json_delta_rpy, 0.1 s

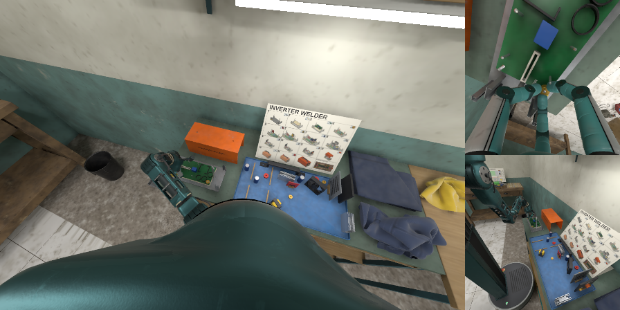R 396 361 40, 6 9 -99, -99 12 -5, 12, tips 0 -11 150, 15 9 152, -13 8 151. Base. Camera 98 13 764, 53 10 -84, 19 -98 0

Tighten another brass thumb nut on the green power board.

{"arm": {"rotation": {"roll": 0.0, "pitch": 0.5, "yaw": 1.4}, "grip": 0.00, "thumb": {"thumb_x": 0.0, "thumb_y": -5.7, "thumb_z": 2.7}, "index": {"index_x": 7.0, "index_y": 4.0, "index_z": 4.0}, "middle": {"middle_x": -6.8, "middle_y": 3.9, "middle_z": 3.9}}}
